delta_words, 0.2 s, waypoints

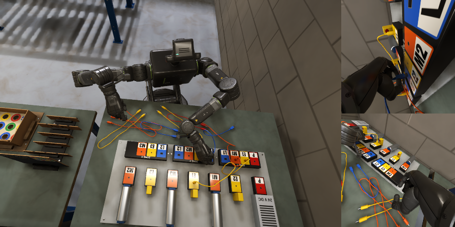R -172 758 396, 25 97 6, 20 1 -98, 12, tips 17 28 107, 18 67 108, 6 43 75, -10 40 66, -21 39 59. L 289 858 208, 86 51 -10, 9 3 100, 1, tips 18 -35 107, 19 -57 108, 7 -45 62, -10 -43 56, -22 -42 51. Base. Camera 1742, 7 88 47, 100 -8 0

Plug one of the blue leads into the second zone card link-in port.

R right 0 open 1t499500500i500500500m500500500r500500500l500500500 L down 8 away 1 close 1t504478486i505522481m500501501r500500500l500500500 B500500500
